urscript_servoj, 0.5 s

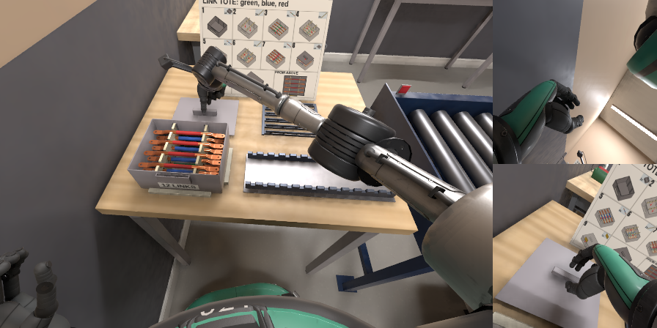R joints 69 3 -62 51 28 -63 64, 682 18 47, 4 20 -98, 97 -23 0, 29, tips 15 25 124, 24 69 125, 6 69 125, -10 40 66, -21 39 59. L joints -56 17 -3 124 24 82 65, 205 245 193, 65 -45 61, -16 -87 -46, 21, tips 15 -29 124, 21 -64 126, 4 -65 125, -12 -65 122, -28 -67 110. Torso joints 280. Base. Head -10 49. Camera 114 -13 482, 58 -11 -81, -17 -99 1
servoj([1.2052, 0.0491, -1.0853, 0.8923, 0.4833, -1.0981, 1.1198]) # right
rq_move(178) # right
set_thumb([0.015, 0.025, 0.124]) # right
set_index([0.024, 0.069, 0.125]) # right
set_middle([0.006, 0.069, 0.125]) # right
set_ring([-0.010, 0.040, 0.066]) # right
set_little([-0.021, 0.039, 0.059]) # right
servoj([-0.9821, 0.2963, -0.0517, 2.1681, 0.4205, 1.4384, 1.1326]) # left
rq_move(200) # left
set_thumb([0.015, -0.029, 0.124]) # left
set_index([0.021, -0.064, 0.126]) # left
set_middle([0.004, -0.065, 0.125]) # left
set_ring([-0.012, -0.065, 0.122]) # left
set_little([-0.028, -0.067, 0.110]) # left
set_torso([0.280])
set_base([0.000, 0.000, 0.0000])
set_head([-0.1683, 0.8500])

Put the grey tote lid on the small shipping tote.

servoj([1.1894, 0.0126, -1.0922, 0.8138, 0.4646, -1.0388, 1.1191]) # right
rq_move(177) # right
set_middle([0.006, 0.070, 0.125]) # right
set_ring([-0.010, 0.040, 0.065]) # right
set_little([-0.021, 0.039, 0.060]) # right
